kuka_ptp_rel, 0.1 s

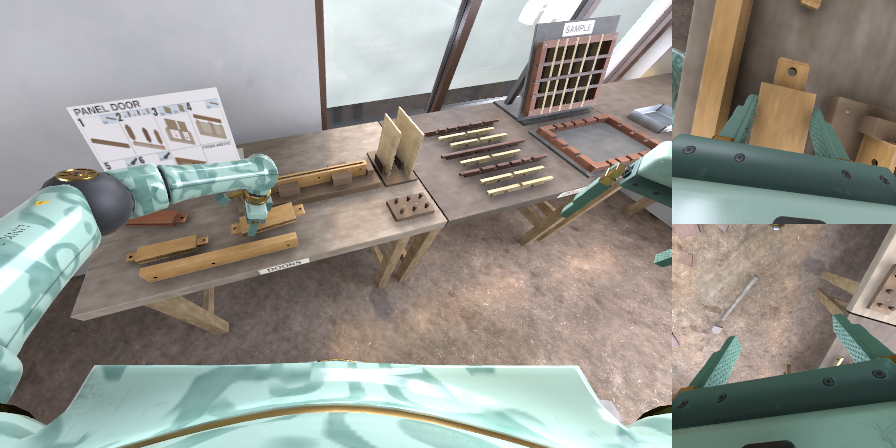R joints 133 94 -112 128 -130 131 -148, 307 -420 328, 0 0 -100, 71 71 0, 110. L joints 76 25 -102 68 100 -103 12, 515 261 53, -6 39 -92, 94 33 7, 60. Torso joints 386. Base. Head 0 55. Camera 122 0 612, 57 0 -82, 0 -100 0

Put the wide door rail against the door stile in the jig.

L: PTP_REL {A1 0.22, A2 1.65, A3 0.59, A4 2.32, A5 -1.51, A6 1.97, A7 2.59}
L: GRIP(49.7)
